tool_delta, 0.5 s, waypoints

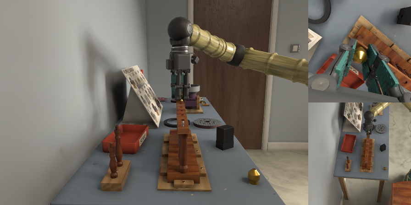R 92 146 826, -1 100 0, 26 0 -96, 24. Camera 321, -1 21 98, 100 3 0

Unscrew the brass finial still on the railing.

R500500500500500487512
